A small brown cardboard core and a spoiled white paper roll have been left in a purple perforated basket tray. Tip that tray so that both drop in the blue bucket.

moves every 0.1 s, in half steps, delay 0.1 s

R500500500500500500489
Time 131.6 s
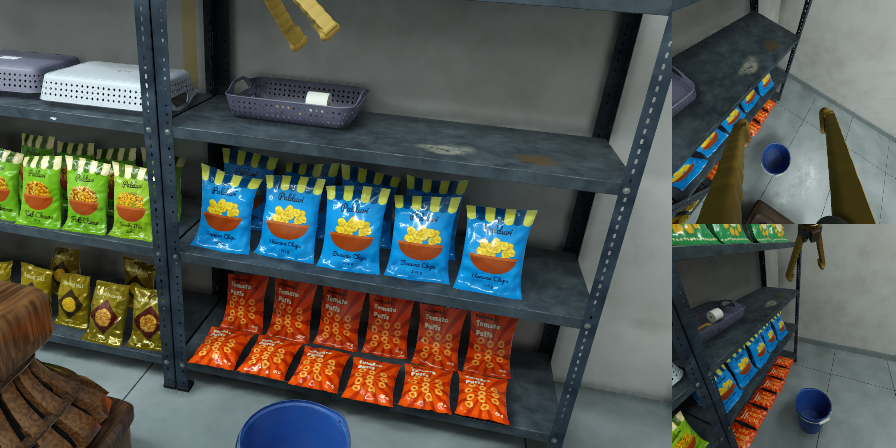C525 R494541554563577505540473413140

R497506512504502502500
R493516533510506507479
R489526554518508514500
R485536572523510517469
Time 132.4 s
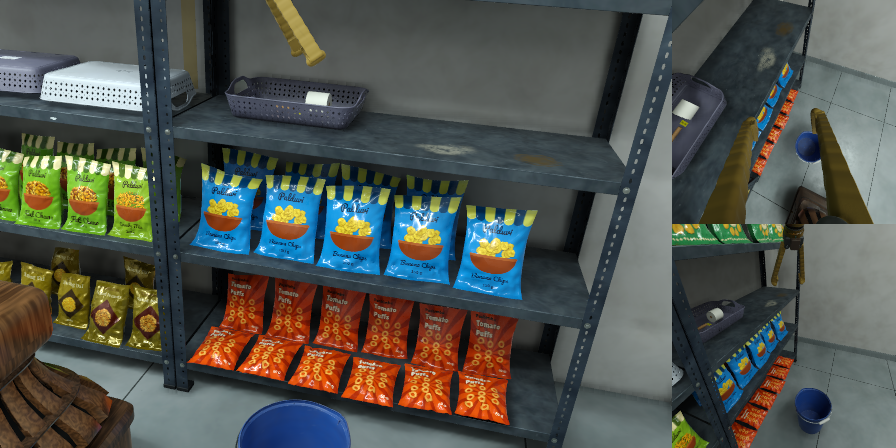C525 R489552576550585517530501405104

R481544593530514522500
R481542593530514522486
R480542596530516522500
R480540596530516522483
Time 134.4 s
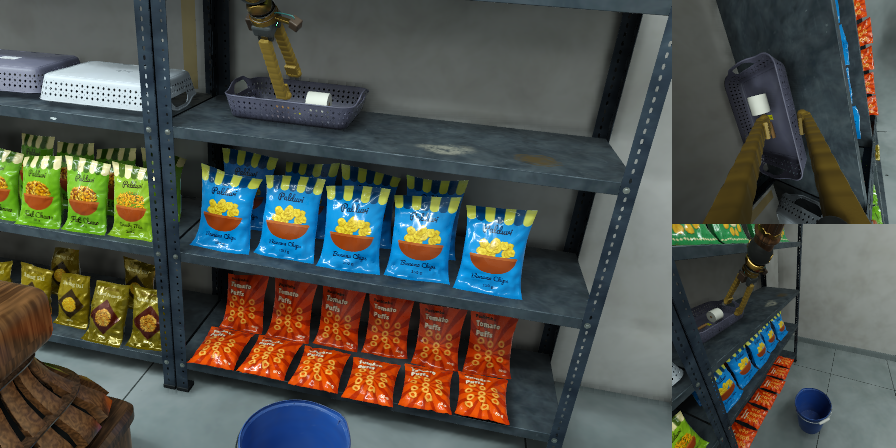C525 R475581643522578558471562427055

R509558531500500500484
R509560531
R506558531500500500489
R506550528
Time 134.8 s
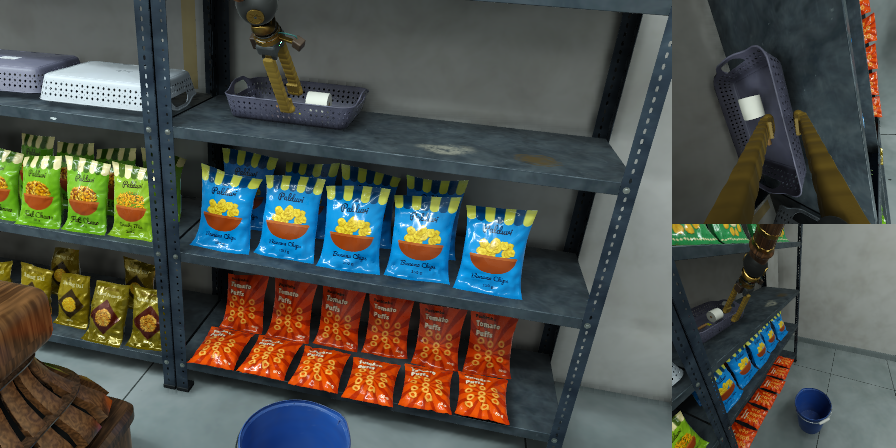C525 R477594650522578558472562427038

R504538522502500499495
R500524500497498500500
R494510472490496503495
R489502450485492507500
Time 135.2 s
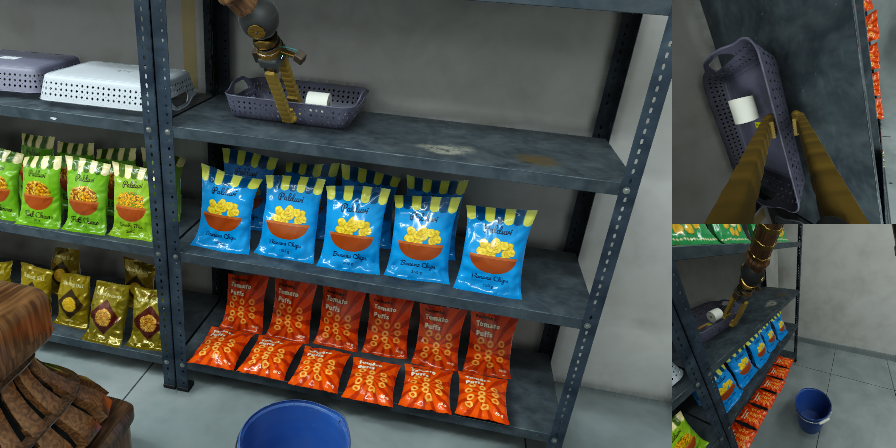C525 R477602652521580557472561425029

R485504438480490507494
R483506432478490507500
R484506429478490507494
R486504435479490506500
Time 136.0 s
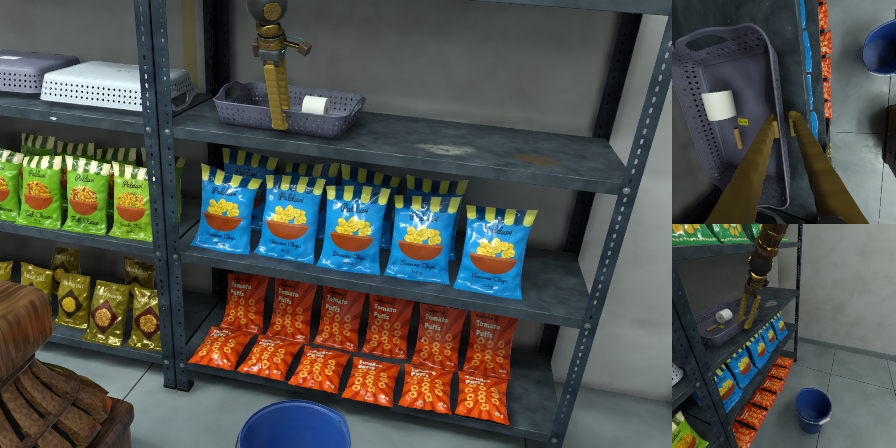C525 R472603630509592538479539410016

R500500500497500500484
hold
hold
hold
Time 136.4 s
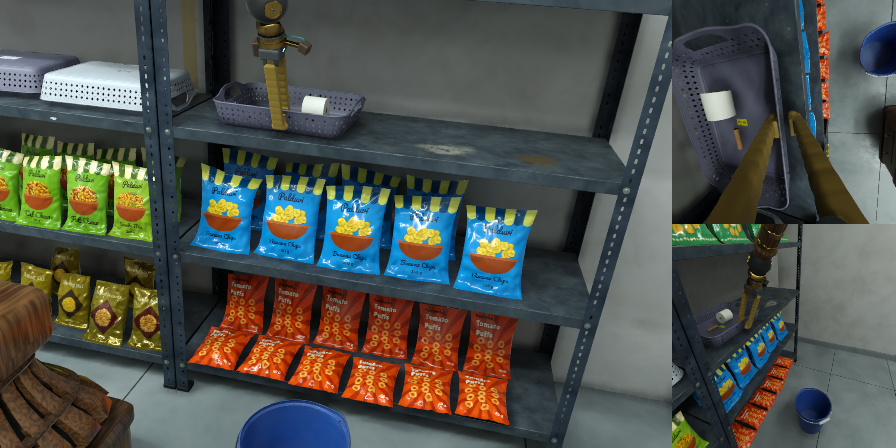C525 R472603629509593537479538410016

hold
hold
hold
hold
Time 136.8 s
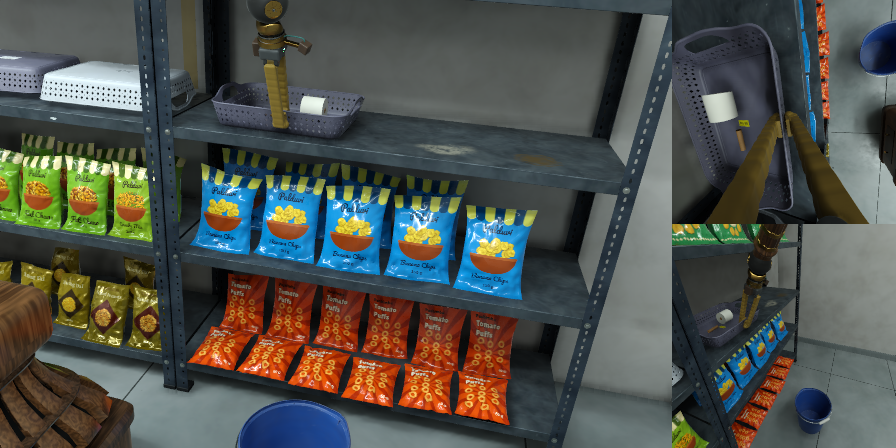C525 R472603630509593537478538410002

hold
hold
R499480498
R498460494
R497448487
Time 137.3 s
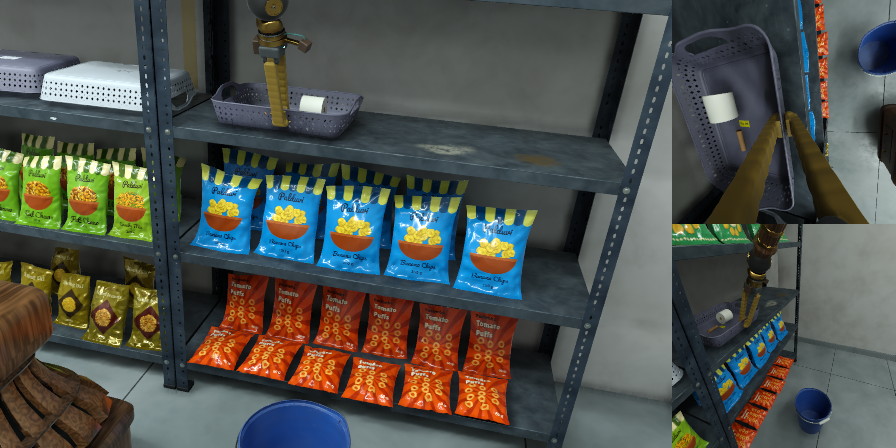C525 R472602629508593536478537410002

R495450481
R495468484
R498486494
hold
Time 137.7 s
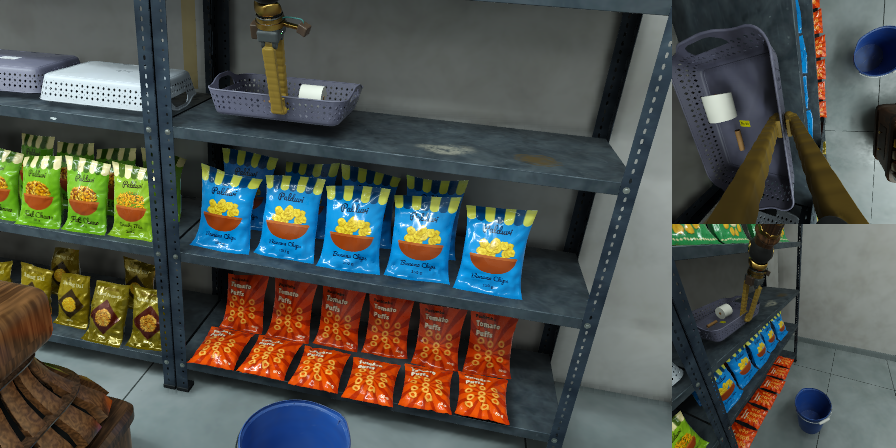C525 R471593626509593535479536409002

R500496500507500500500
hold
R500496500
hold
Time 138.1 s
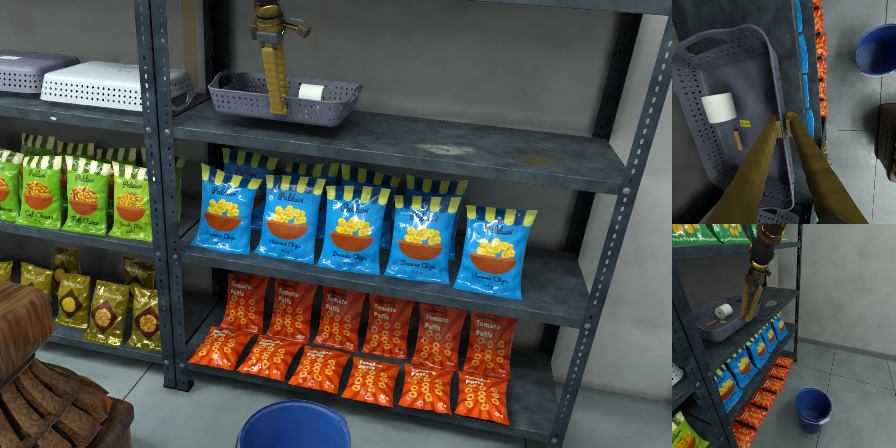C525 R471593626508593537479537410002

R501496502506500498500
R499494488
R493492465
R489488440
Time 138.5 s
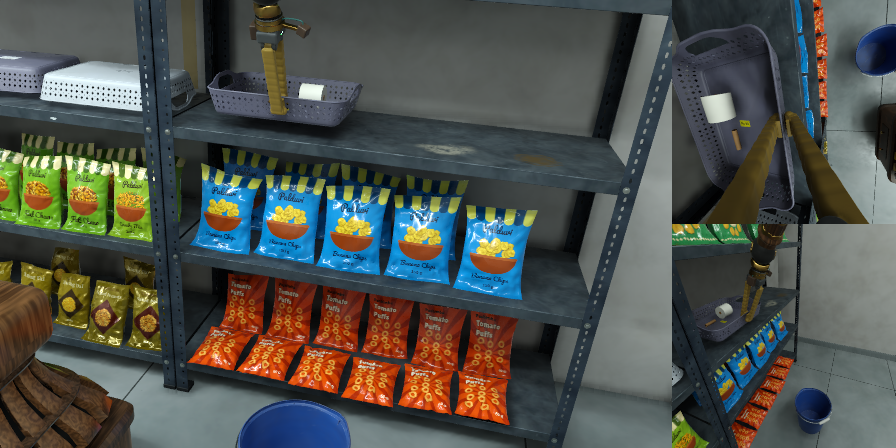C525 R471592624509592537479538410002

R484484419
R483482405
R482480395502500499500
R480482392500500500500
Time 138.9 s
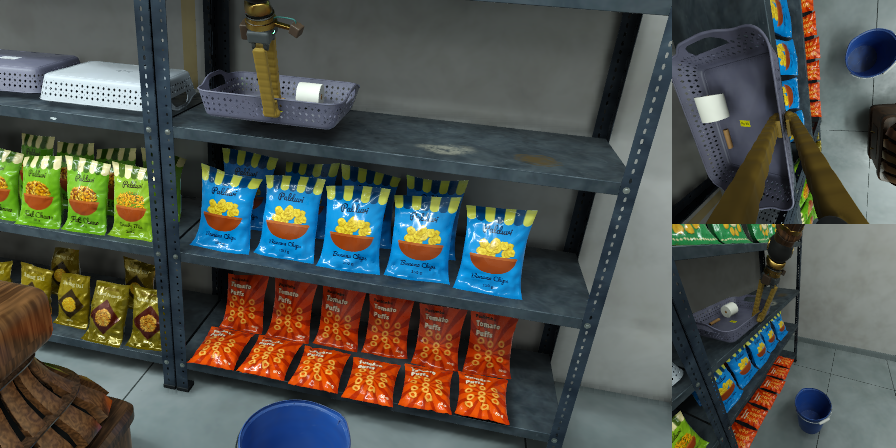C525 R467590606509592538479539410002

R479484390
R480486389497500500500
R482490388496500501500
R484496387496500501500
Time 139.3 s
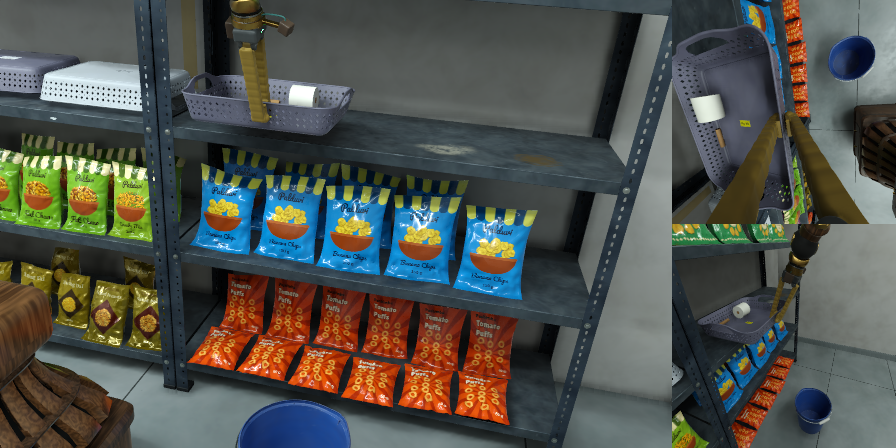C525 R463587582508593536479537409002

R484500387493500500500
R488510389490502500500
R489520390488504501500
R491532393487504503500
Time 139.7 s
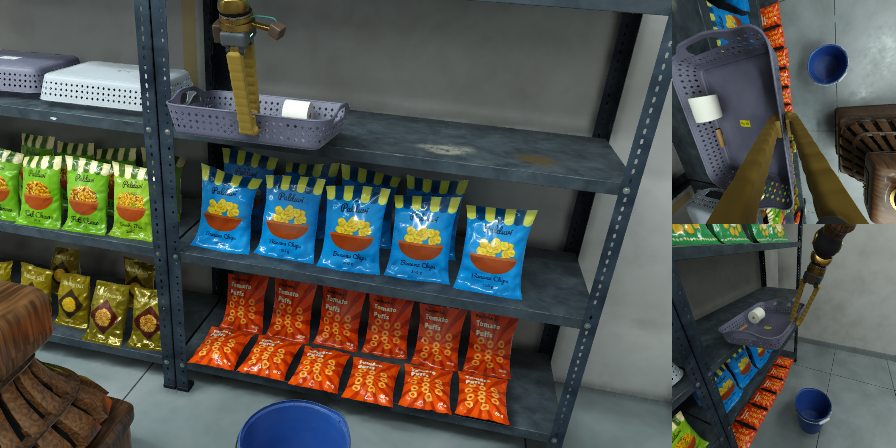C525 R460589558507595529478530407002

R494544396485504504500
R497558404484506505500
R503572415481506505500
R507582424479506506500
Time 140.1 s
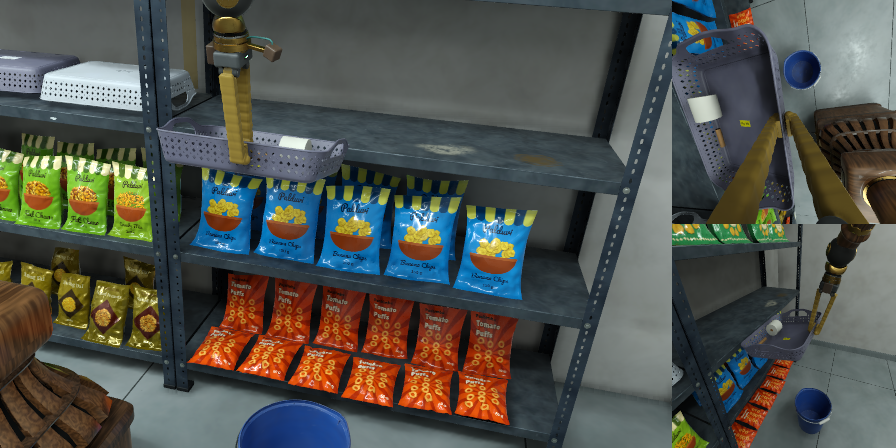C525 R459600536504599516473516405002

R509588433481508505500
R511594439482508506500
R512598443482508506500
R513598447482506506500
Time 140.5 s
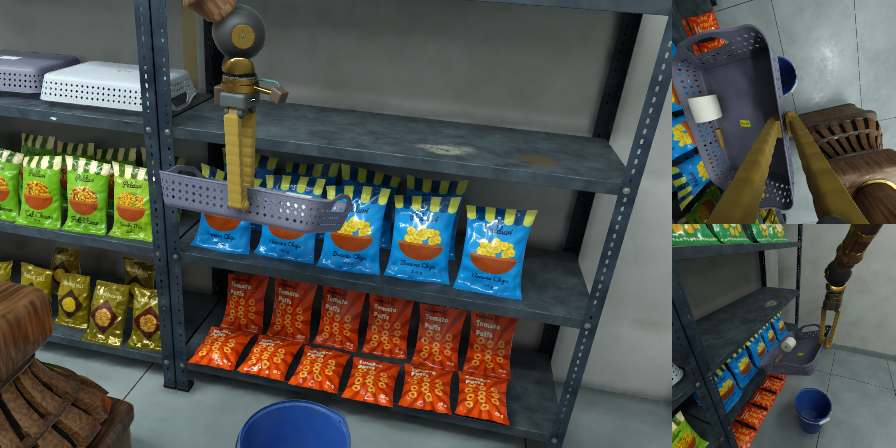C525 R460620522499600499467499405002

R512598450484506505500
R512598450484506505500
R514600449484506505500
R514600449485506507500
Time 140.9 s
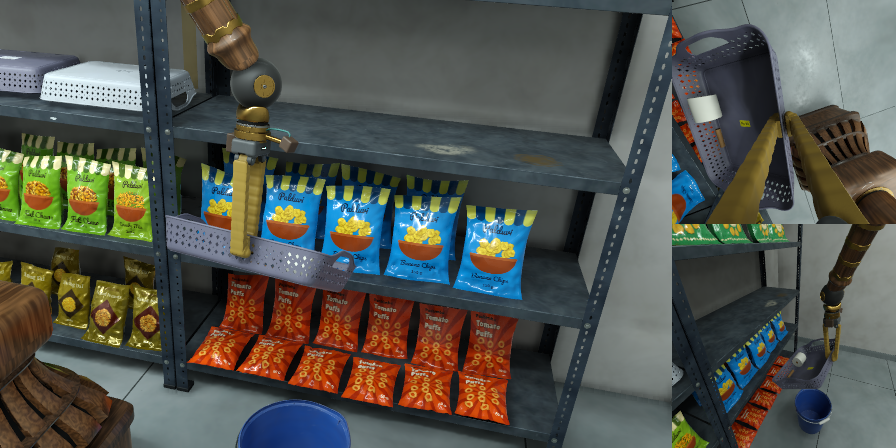C525 R463641511493598484463483409002

R511598449485506507500
R511598449485506507500
R512598450486506505500
R512600450486506505500
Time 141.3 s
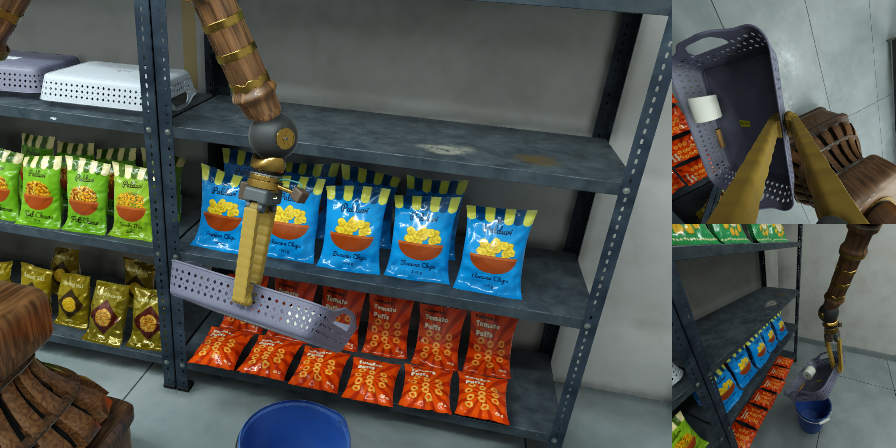C525 R465663500486595471459468414002

R509600450485504507500
R509600450485504507500
R511600451485504507500
R509598453488504507500
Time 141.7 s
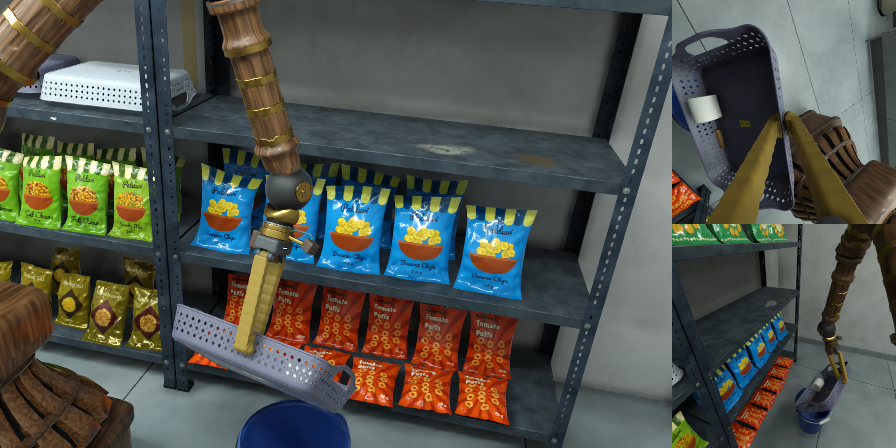C525 R467684489478589460458455421002

R509594456488504507500
R508582461489504506500
R506564468492502503500
R505542481496500501500
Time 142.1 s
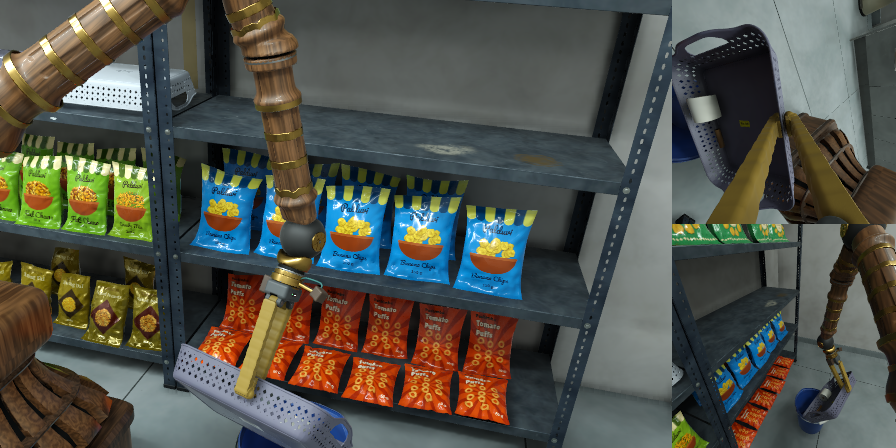C525 R469703479471583452459444428002

R502518493
hold
hold
R510488513494500502500
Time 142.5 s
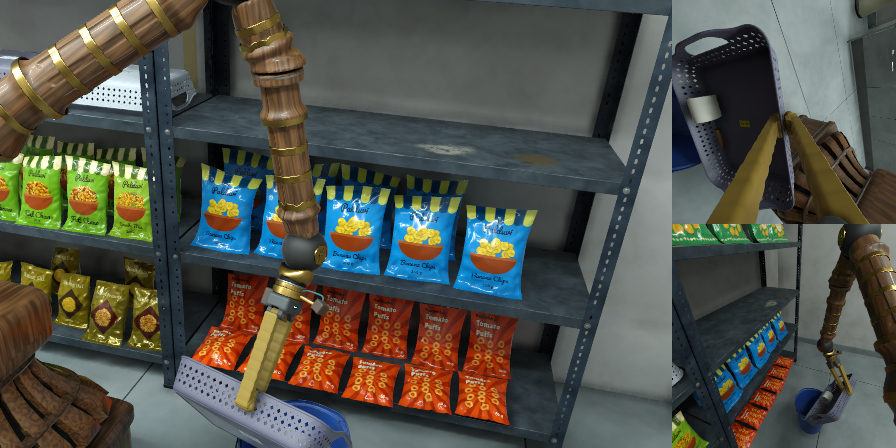C525 R469707478471582450459442429002

R518478527486500508500
R523474540479500511500
R527474548475500514500
R532476551473498514500
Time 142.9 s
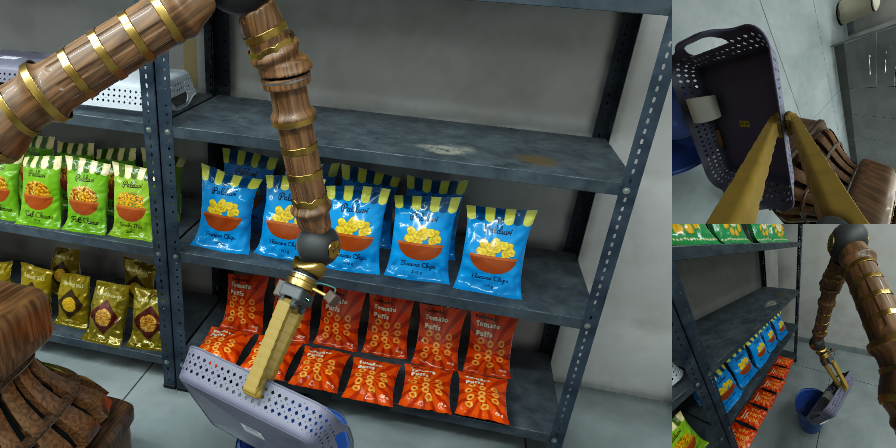C525 R473703484465572441464431437002

R533478553472498516500
R533478556472498516500
R533476556471500515500
R529480548471498515500
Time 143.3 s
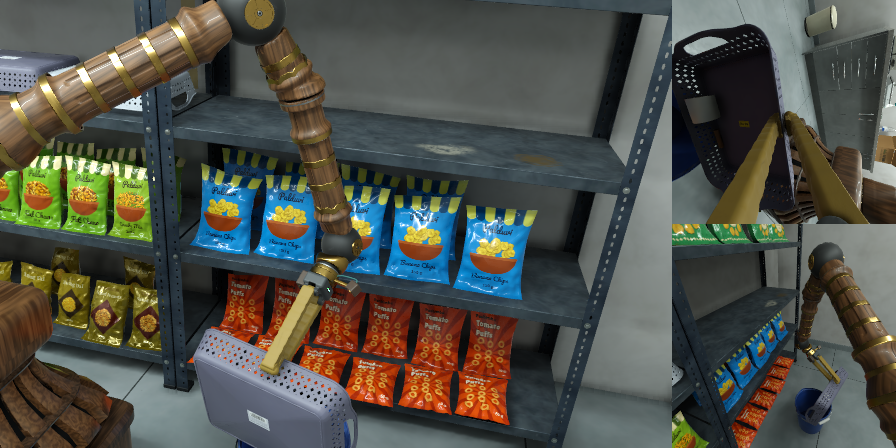C525 R480698495457553427474415454002

R522486539469498516500
R513492523471498515500
R507496512474498515500
R506496511477500513500
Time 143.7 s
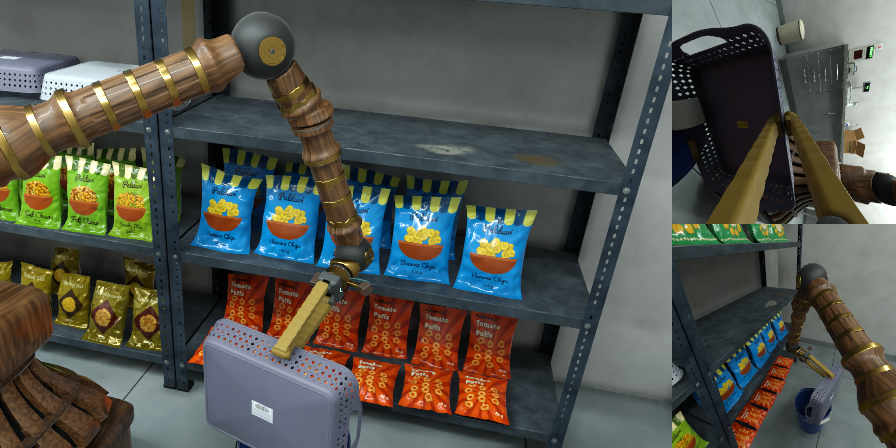C525 R484695503453532417484405473002

R508496514483500511500
R506496511489498506500
hold
hold
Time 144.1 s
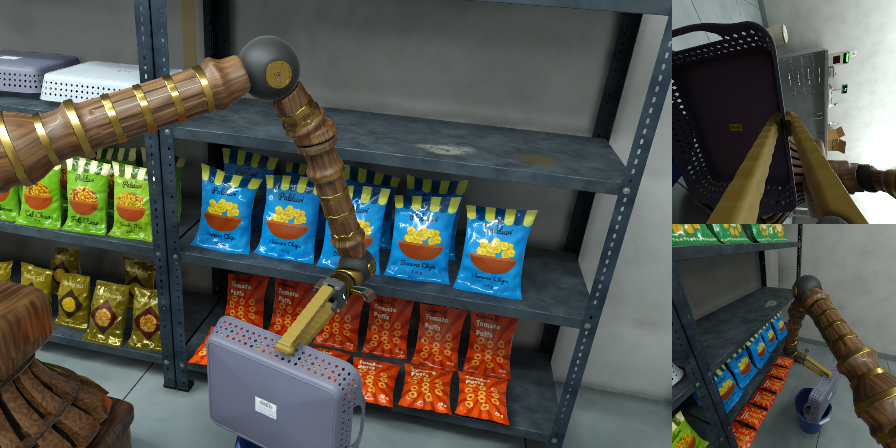C525 R485695505452519414490402483002

hold
R500500500498502501500
R498494501500500500500
R495474506506498498500
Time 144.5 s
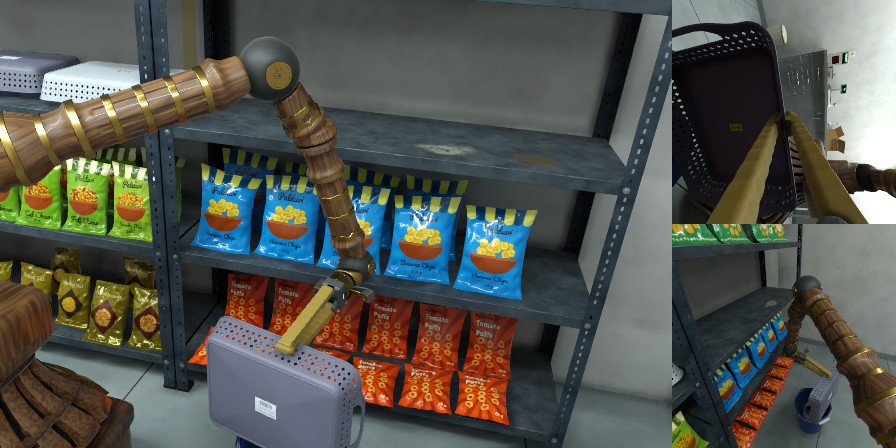C525 R485695505452519415490402484002

R488450514515496493500
R483430521521496489500
R480420523525498486500
R481416525526498488500
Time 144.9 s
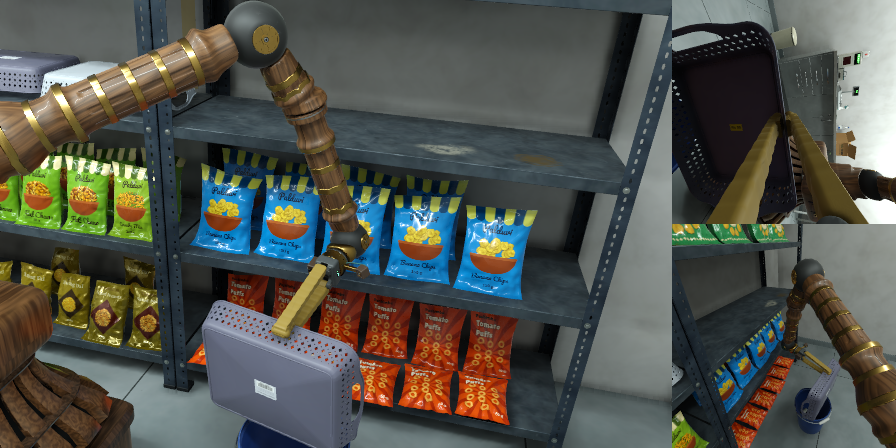C525 R482684508456532416485405472002

R481418525524498489500
R480418523524496489500
R480418523526496488500
R479416526526496488500
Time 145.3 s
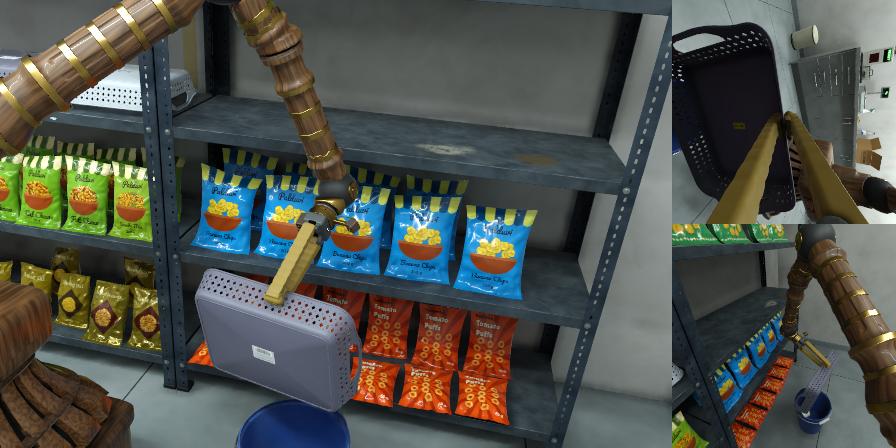C525 R478666513463551422478414454002

R479416526527496489500
R481416525527496489500
R481416525529496488500
R478416524529496488500
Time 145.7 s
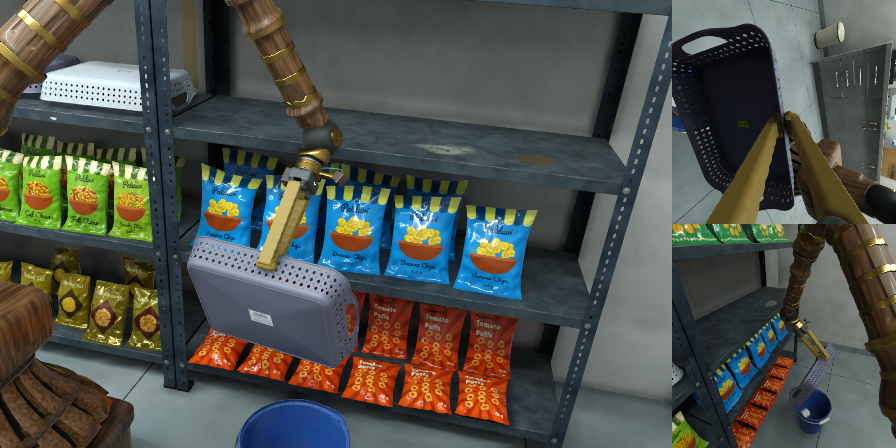C525 R474649519471568433473427437002

R477416525528496491500
R479416526528496491500
R479414526530496490500
R478412527530494490500
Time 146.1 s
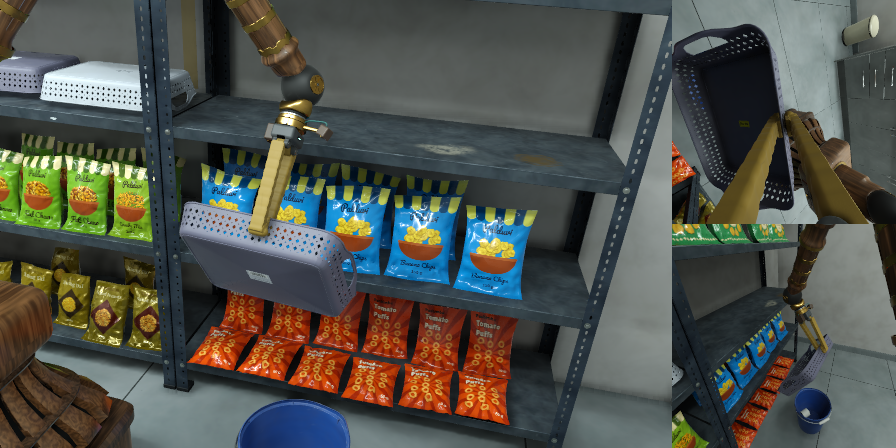C525 R469631524480583449470445422002

R475410529530494490500
R476406531531494488500
R476402534534494489500
R475400539537494489500
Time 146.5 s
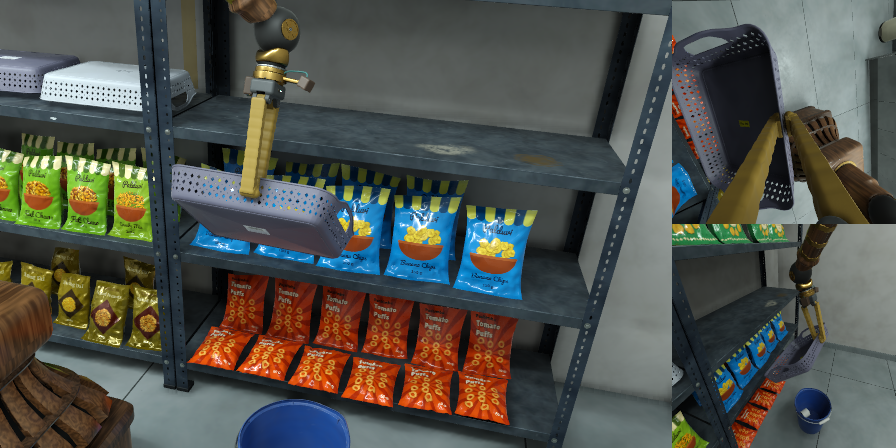C525 R464611531490594468471467410002

R475404547538494491500
R479408554538494491500
R485416569538494491500
R492426584535496490500
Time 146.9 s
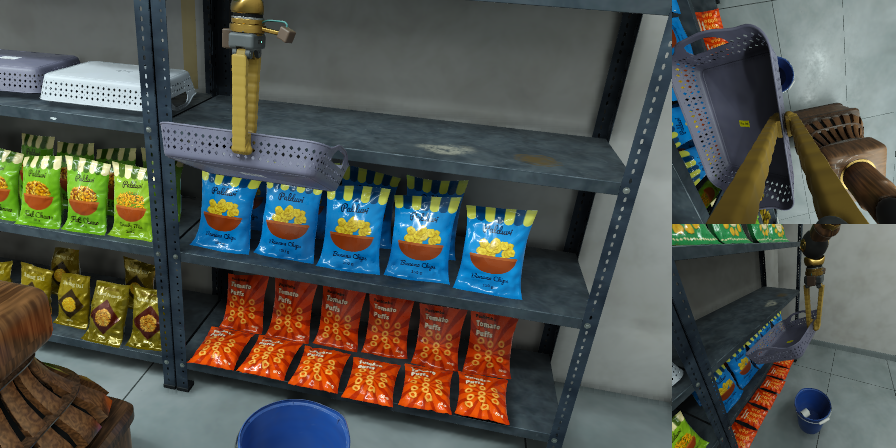C525 R459591541499600495474495404002

R500446598534498492500
R506464606532498493500
R512482611529498495500
R516494613525500496500
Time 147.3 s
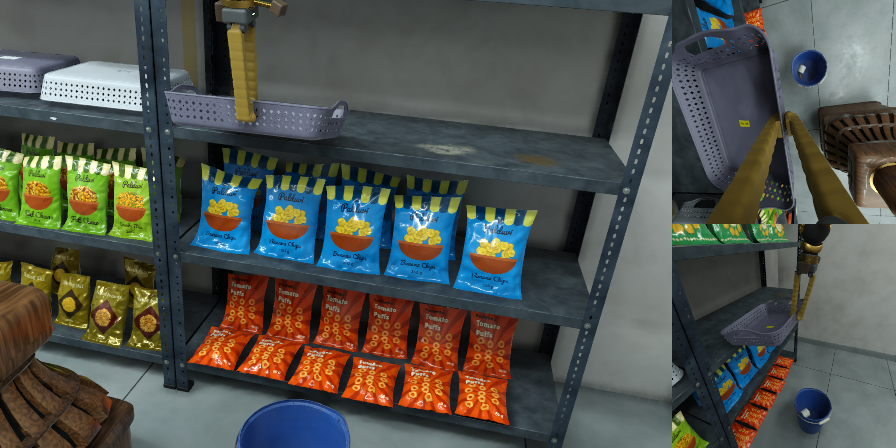C525 R459581560504599515476516404002

R518504615520500497500
R520510615518500497500
R522518614516500498500
R522522611516500498500
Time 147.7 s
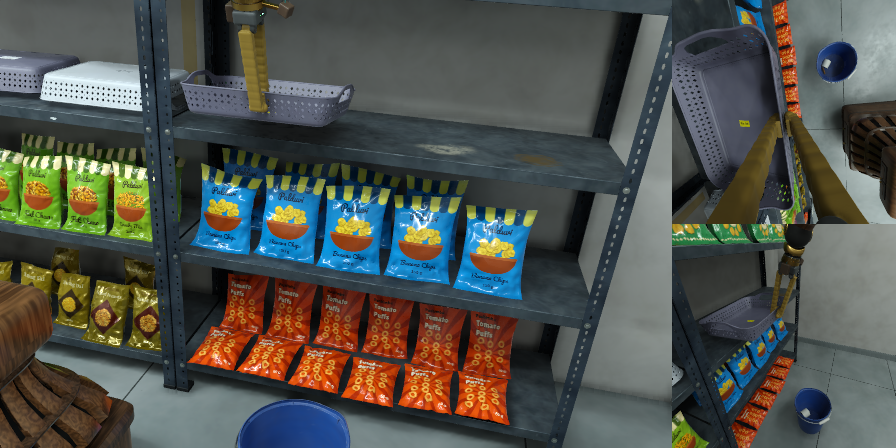C525 R463582587508596528477529407002

R521524610513498497500
R521528610512498499500
R521530610
R520530601507500500500
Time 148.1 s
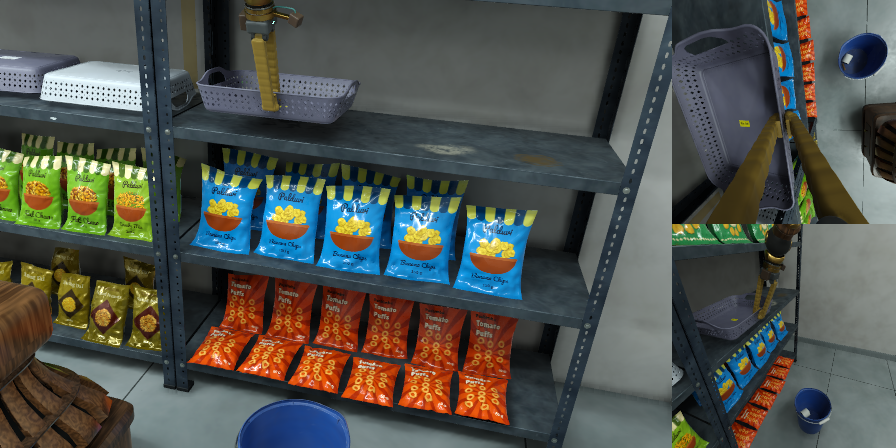C525 R467586607509594534478535409002

R517530591
R514534575
R509542548506498501500
R506548528504498499510
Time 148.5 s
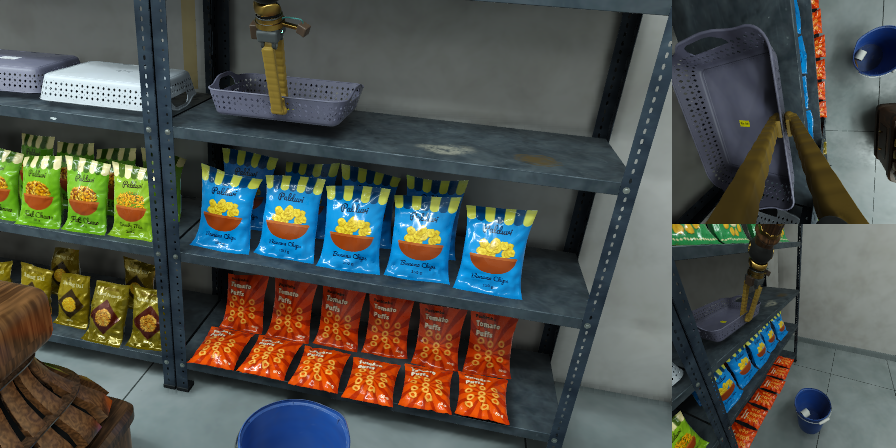C525 R471594627509593536478537410002

R503546513503500500507
R500536510504500499511
R504518522509502498500
R508504537513504497514
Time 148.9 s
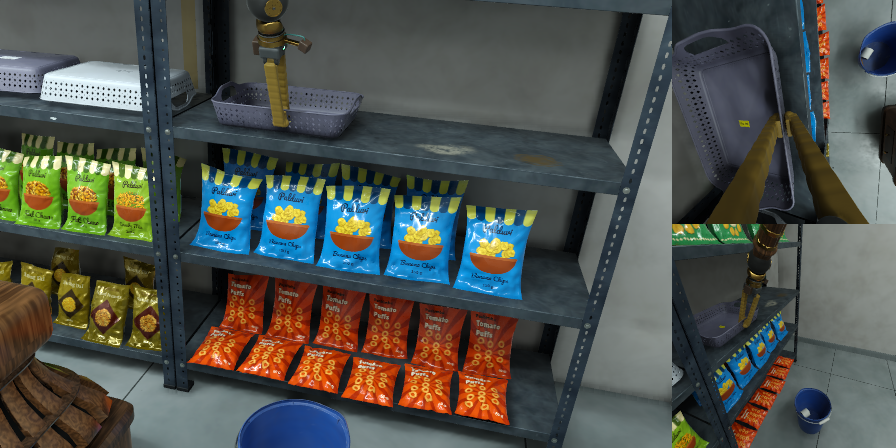C525 R472602630509592537479538410006

R512498551518504497500
R513496560519504495509
R515496562521506494500
R515498559519506495500
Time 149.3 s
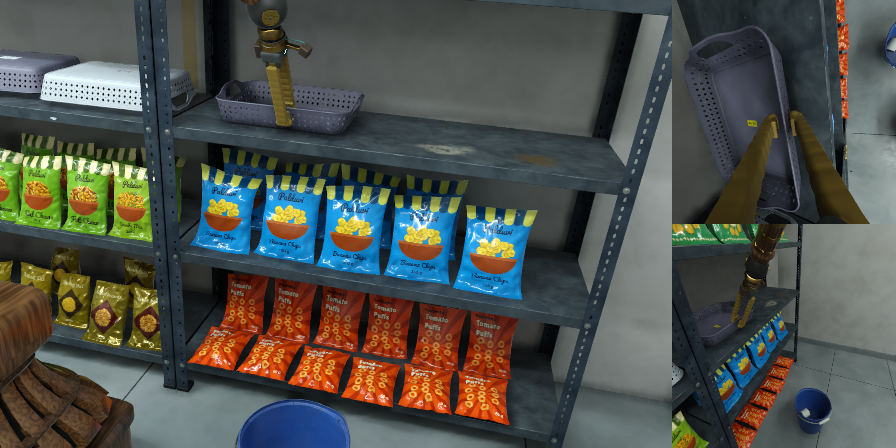C525 R475602642513587548477549416023

R512498549516504495500
R508498537512502496500
R505496519508502497500
R500498507504500499503
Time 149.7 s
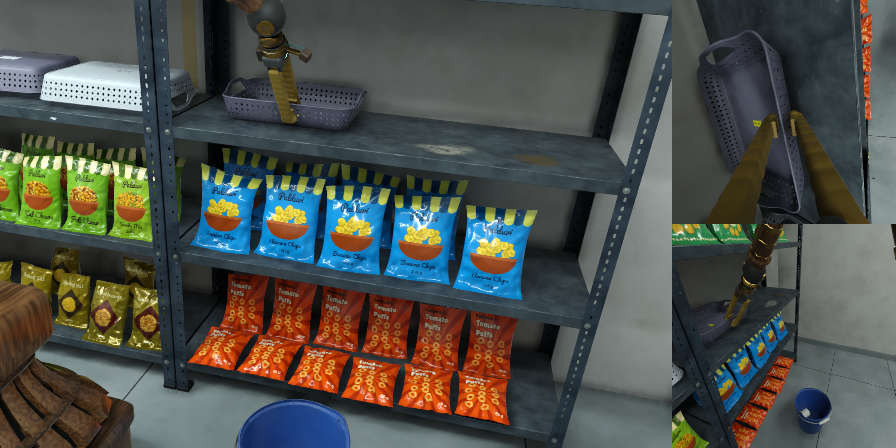C525 R477602651517582555476558422023

hold
R500500500500500500500
hold
hold
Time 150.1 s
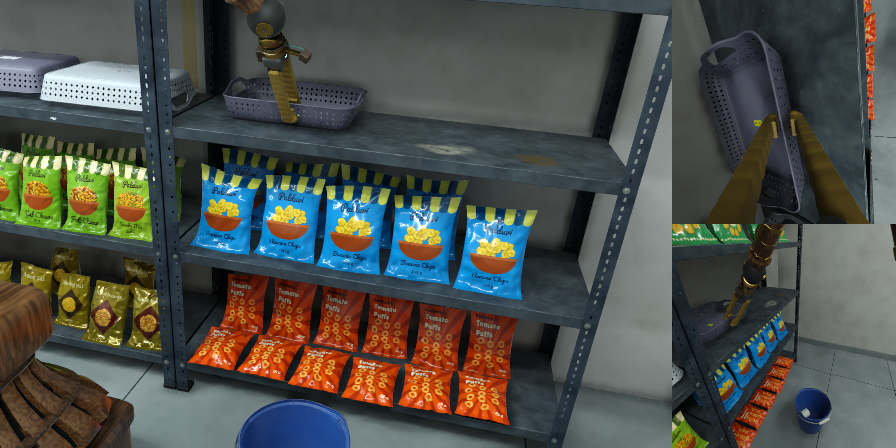C525 R477602652517581556476559423023

hold
hold
R497482490500500500512
R494464479500500500523
R493444468
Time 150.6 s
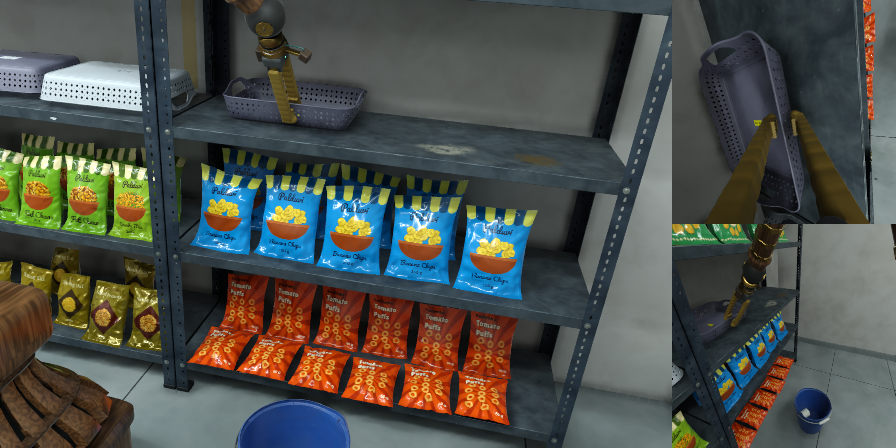C525 R477601651517581556476559423030

R491434459500500500523
R488422449
R485420438500500500519
R484424429
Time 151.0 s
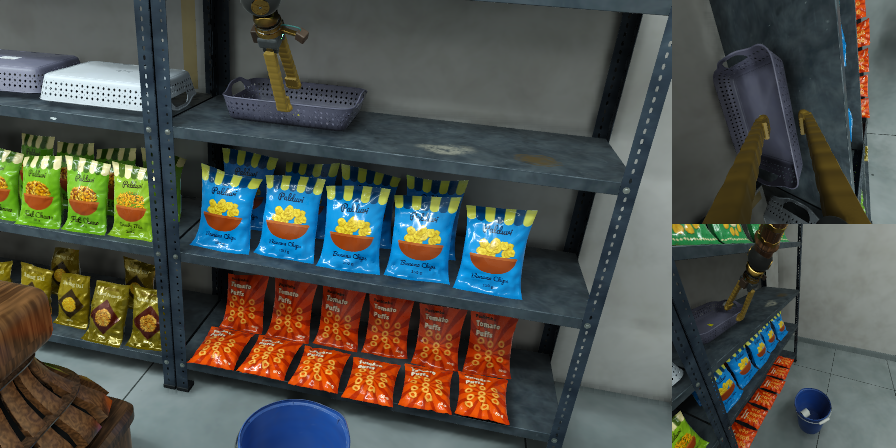C525 R475587642517581557476559423061

R482434421498500501522
R481446419
R483458422498500501519
R484470434
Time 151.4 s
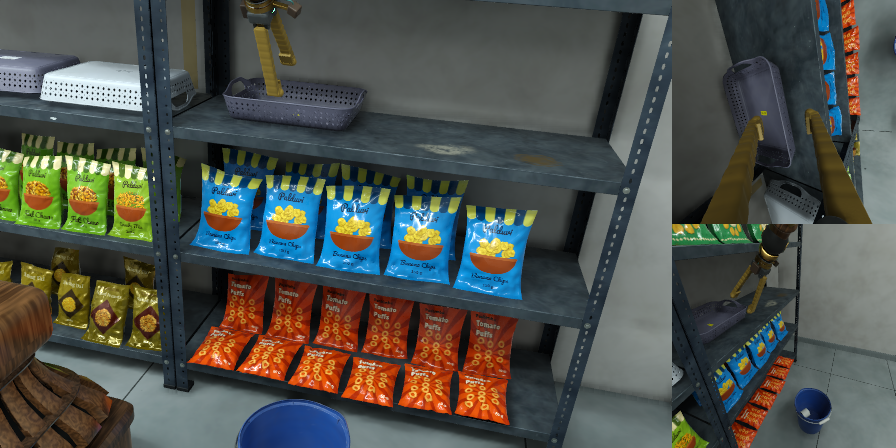C525 R471572626518580557476560423087

R489478450
R494488472
hold
R500500500
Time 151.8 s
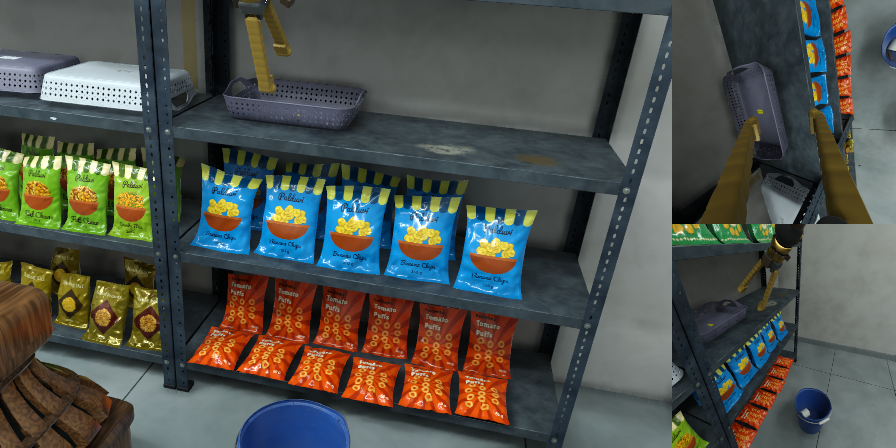C525 R469567615517580557476559423100

hold
hold
hold
hold
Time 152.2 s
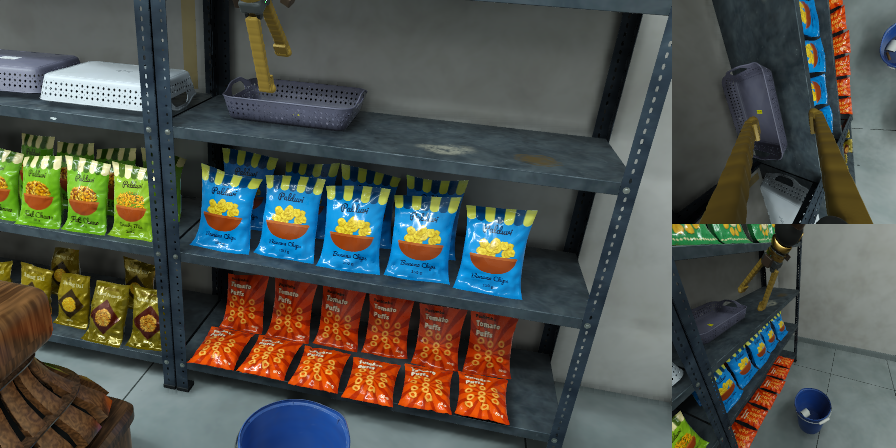C525 R469567615517581556476559423100

hold
hold
hold
hold
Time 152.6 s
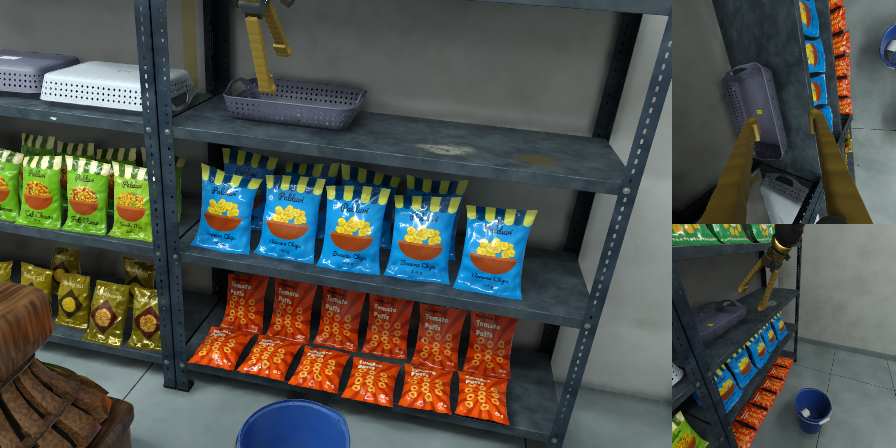C525 R469567615517581556476559423100

hold
hold
hold
hold
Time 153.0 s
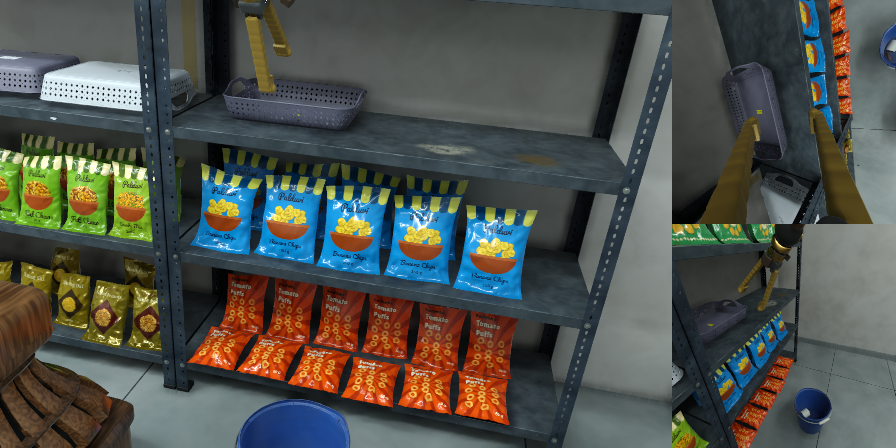C525 R469567615517581556476559423100

done
